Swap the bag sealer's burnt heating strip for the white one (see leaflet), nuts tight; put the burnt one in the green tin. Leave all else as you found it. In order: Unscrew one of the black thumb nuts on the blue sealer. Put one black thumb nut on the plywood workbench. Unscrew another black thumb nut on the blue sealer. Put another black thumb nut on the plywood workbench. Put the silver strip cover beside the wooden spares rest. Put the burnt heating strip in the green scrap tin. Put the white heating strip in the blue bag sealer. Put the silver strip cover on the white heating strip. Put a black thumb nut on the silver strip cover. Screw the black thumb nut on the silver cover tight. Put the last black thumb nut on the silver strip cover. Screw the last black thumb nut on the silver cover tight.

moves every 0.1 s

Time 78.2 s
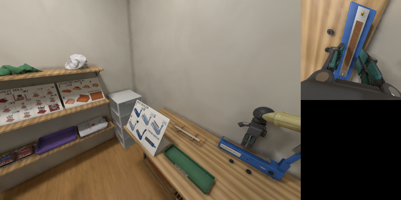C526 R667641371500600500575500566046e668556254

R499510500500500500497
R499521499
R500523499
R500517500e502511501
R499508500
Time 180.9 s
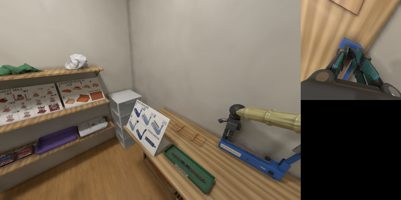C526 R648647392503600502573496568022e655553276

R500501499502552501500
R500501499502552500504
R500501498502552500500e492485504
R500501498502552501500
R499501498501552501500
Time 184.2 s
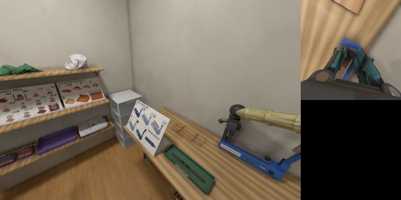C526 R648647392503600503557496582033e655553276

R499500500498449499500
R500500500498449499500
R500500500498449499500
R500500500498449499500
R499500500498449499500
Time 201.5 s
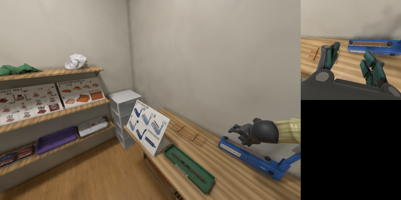C526 R632612360532571563556540427070e642496233

hold
hold
hold
hold
hold
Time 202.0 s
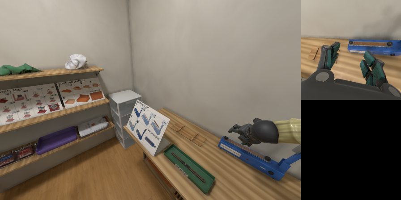C526 R632612360532571563556540427070e642496233

done
